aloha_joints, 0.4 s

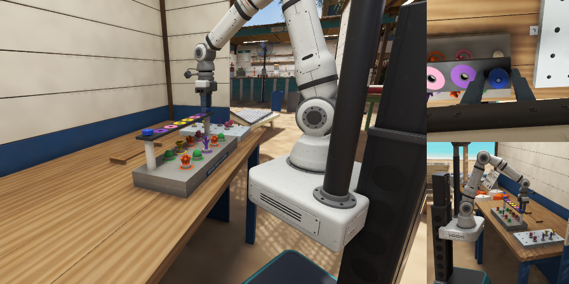R joints -15 12 113 0 55 163, 491 115 166, 0 0 -100, 52 -85 0, 42. Torso joints 419. Base. Camera -263 633 314, 77 -56 -31, -59 -80 -2
[-0.260, 0.212, 1.972, 0.002, 0.954, 2.850, 0.38, 0.419, 0.000, 0.000, 0.000]

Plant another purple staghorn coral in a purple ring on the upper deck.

[-0.255, 0.192, 1.943, 0.002, 1.003, 2.835, 0.38, 0.419, 0.000, 0.000, 0.000]
